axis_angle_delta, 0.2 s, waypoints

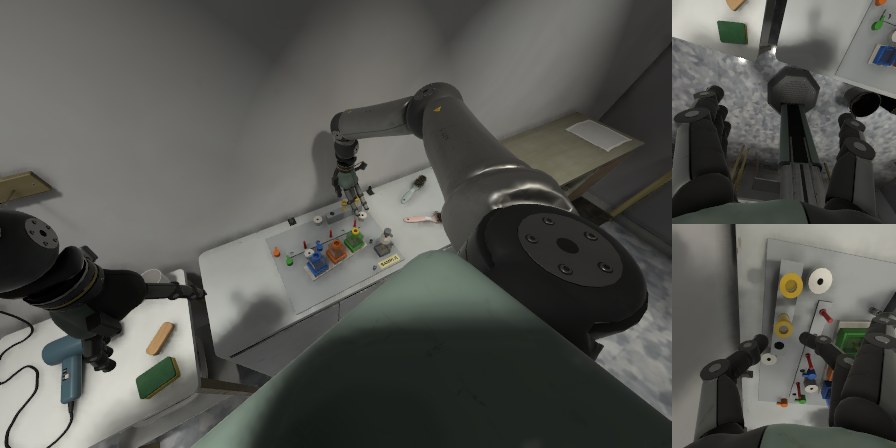R 586 -473 120, -1 0 -100, -100 -3 1, 36, tips 0 -28 145, 23 98 133, 0 26 146, -23 98 133. L 391 124 381, 0 0 -100, 0 -100 0, 126, tips 0 76 145, 23 -74 147, 0 -74 147, -23 -74 147. Base. Head -39 53. Camera 114 -48 800, 46 -38 -80, -63 -78 0

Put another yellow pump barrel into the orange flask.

right position: 0.0 -0.1 -0.3; rotation: -0.50 -0.82 -0.28 0.3; gripper: 3.6; thumb: 0.0 0.0 0.0; index: 0.0 0.2 -0.2; middle: 0.0 0.0 0.0; ring: 0.0 0.3 -0.3
left rotation: -0.73 0.67 -0.11 0.1
base: 0.0 0.0 0.0
